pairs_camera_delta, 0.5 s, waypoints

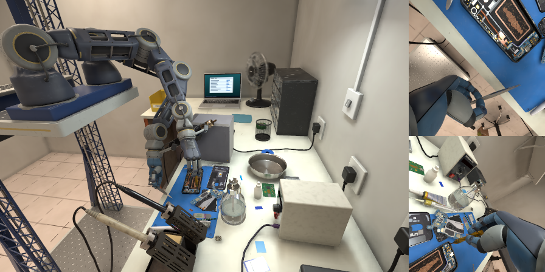R -31 126 685, 3 94 33, 28 31 -91, 0, tips 16 33 103, 21 46 105, 5 45 105, -9 32 50. L -187 194 736, -3 71 -70, -2 -70 -71, 0, tips 15 -31 90, 17 -43 92, 6 -37 58, -8 -34 51. Camera 516, -6 -89 -45

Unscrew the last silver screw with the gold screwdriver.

R: position x=+0 y=+1 z=+0 rotation rx=-0.7 ry=-9.1 rz=-4.5 grip=-1 thumb thumb_x=-2 thumb_y=+11 thumb_z=-4 index index_x=-2 index_y=-7 index_z=-3 middle middle_x=+0 middle_y=-6 middle_z=-4 ring ring_x=+0 ring_y=+0 ring_z=+0 | L: position x=+0 y=+0 z=+0 thumb thumb_x=+0 thumb_y=-2 thumb_z=-1 index index_x=+0 index_y=+2 index_z=-1 middle middle_x=+0 middle_y=+0 middle_z=+1 ring ring_x=+0 ring_y=+0 ring_z=+0
